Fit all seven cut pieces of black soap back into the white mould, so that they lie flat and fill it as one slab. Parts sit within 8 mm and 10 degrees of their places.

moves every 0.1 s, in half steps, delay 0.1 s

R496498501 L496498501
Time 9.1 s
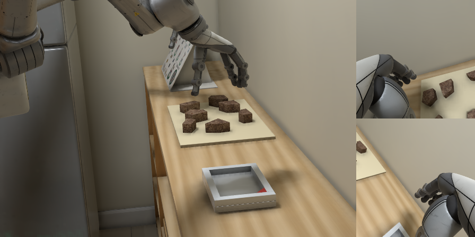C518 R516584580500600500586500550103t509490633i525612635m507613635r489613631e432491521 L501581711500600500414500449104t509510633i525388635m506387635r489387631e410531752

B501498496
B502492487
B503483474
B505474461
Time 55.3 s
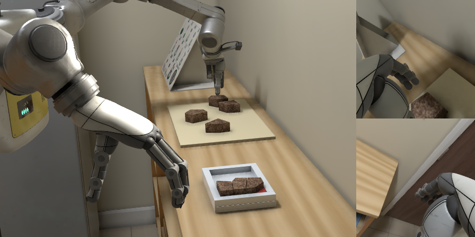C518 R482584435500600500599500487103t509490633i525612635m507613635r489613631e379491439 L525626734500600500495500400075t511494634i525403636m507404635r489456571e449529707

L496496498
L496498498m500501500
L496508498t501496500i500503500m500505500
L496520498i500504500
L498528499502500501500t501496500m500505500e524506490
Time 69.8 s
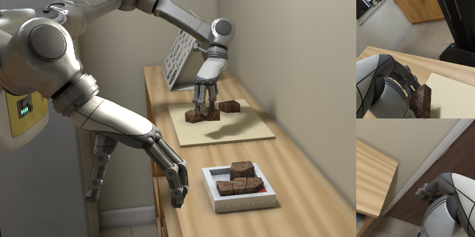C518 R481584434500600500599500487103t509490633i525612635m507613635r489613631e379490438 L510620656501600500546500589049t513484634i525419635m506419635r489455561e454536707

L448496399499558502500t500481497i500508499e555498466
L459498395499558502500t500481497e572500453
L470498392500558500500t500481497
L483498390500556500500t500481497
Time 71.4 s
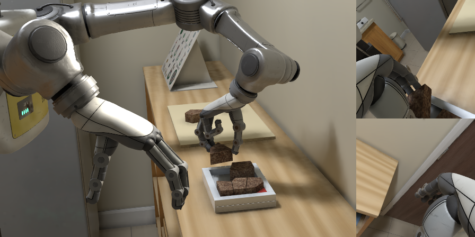C518 R482584434500600500599500487103t509490633i525612635m507613635r489613631e379490439 L520620572499600500585501447049t513484634i526419635m507419635r489453560e504542628

L574502445499550497500t499481497
L557506458498538495500t499481497
L539510476500528496500t499481497
L521506491t499481497
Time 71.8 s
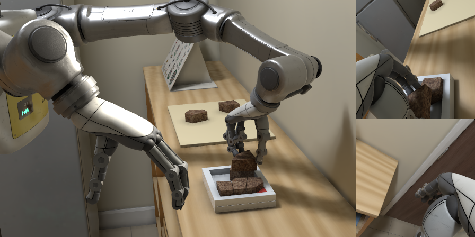C518 R482584434500600500599500487103t509490633i525612635m507613635r489613631e379490439 L534622560499600500564501423049t513484634i526419635m507419635r489453560e503546605

L506500501499504497500t499481497
Lt499481497
L499498506499500497500t499481497
Lt499481497m500510498
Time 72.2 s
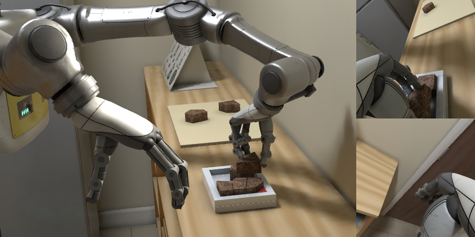C518 R482584434500600500599500487103t509490633i525612635m507613635r489613631e379490439 L536622559500600500561500421049t513484634i526419635m507419635r489453560e502547601

L499500506500502500500t499481497
L499502511t499481497m500510497
L497502510t499481497
L496502507t499481497
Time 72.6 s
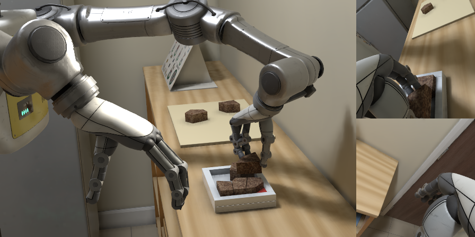C518 R482584434500600500599500487103t509490633i525612635m507613635r489613631e379490439 L536623560500600500560500420049t513484634i526419635m507419636r489453560e503547602

L498510504t499481497i499508499
L496518503t499481497
L496520500t499481497
L496516500t499481497
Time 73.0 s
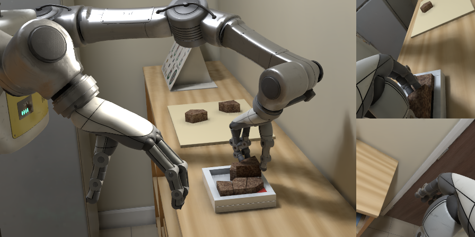C518 R482584434500600500599500487103t509490633i525612635m507613635r489613631e379490439 L536626560500600500560500420049t513484634i526419635m507419635r489453560e503549602

L495514502t499481497
L496512503t499481497
L498508504t499481497
L499502502500498500500t499481497
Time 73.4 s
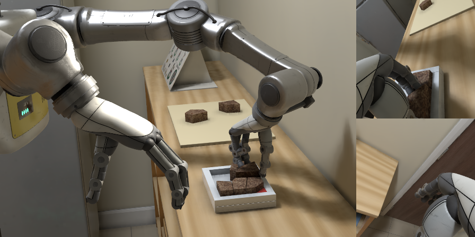C518 R481584434500600500599500487103t509490633i525612635m507613635r489613631e379490439 L535629560500600500560500420049t513484634i526419635m507419635r489453560e503550602

Lt499481497
Lt499481497
Lt498481497
Lt498481497
Lt499486498i499506499m500507498
L498502504498500499500t499495500i500502500m500503500
Lt500501500i500499500m500499500
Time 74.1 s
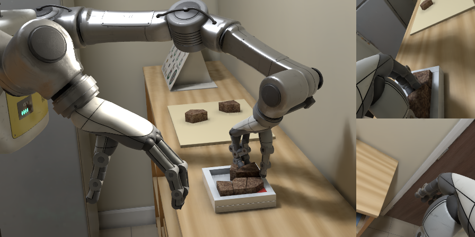C518 R481584434500600500599500487103t509490633i525612635m507613635r489613631e379490439 L535629560500600500561501421049t513484634i526419635m507419635r489453560e502551601

hold
L499500502498500499500i500498500
Lt500499500i500498500m500498500
L498496504t500502500i500496500m500496500
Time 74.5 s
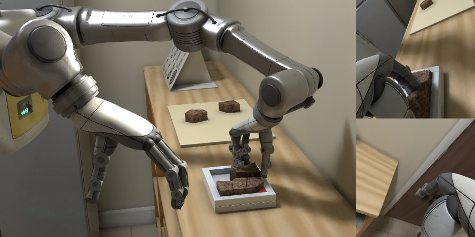C518 R481584434500600500599500487103t509490633i525612635m507613635r489613631e379490439 L536629560500600500561500421052t512486634i526418635m507418635r489453560e503551602

L496486503t499506500i500490500m500490500r500501503
L496476503i500490500m500490500r500503506
L496472503t500502500i500494500m500494500r500503507
L498474504t500499500i500499500m500499500r500502507
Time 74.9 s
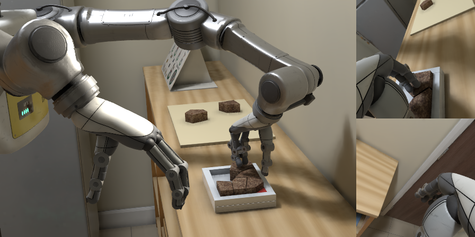C518 R482584434500600500599500487103t509490633i525612635m507613635r489613631e379490439 L535627560500600499561499421066t512491634i526409635m507409635r489455563e503549602

L499482502
Lr500500503
hold
hold
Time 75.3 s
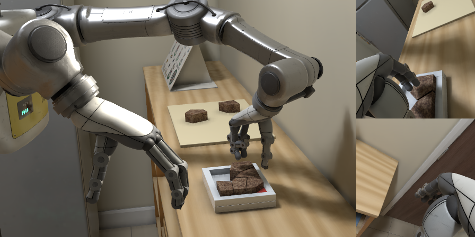C518 R482584434500600500599500487103t509490633i525612635m507613635r489613631e379490439 L536623560500600499561499421066t512490634i526408635m507408635r489457571e503547603

hold
hold
L497498505
L496498507
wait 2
